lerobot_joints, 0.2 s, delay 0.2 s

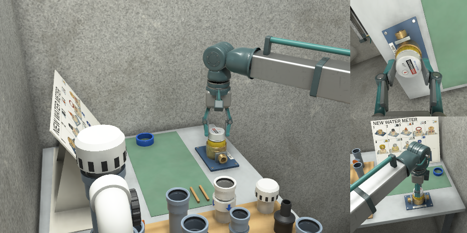R joints 49 93 137 139 0 -93 -120, 534 -551 91, 0 0 -100, 95 -32 0, 47. Torso joints 592. Camera 924 369 594, -25 -87 -42, -96 28 -1
{"j1.pos": 48.7, "j2.pos": 93.1, "j3.pos": 137.1, "j4.pos": 138.6, "j5.pos": 0.0, "j6.pos": -93.3, "j7.pos": -119.9, "grip.pos": 49, "t1.pos": 591.8}

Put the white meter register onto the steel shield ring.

{"j1.pos": 48.8, "j2.pos": 92.8, "j3.pos": 136.7, "j4.pos": 138.2, "j5.pos": 0.4, "j6.pos": -93.0, "j7.pos": -120.1, "grip.pos": 60, "t1.pos": 591.7}
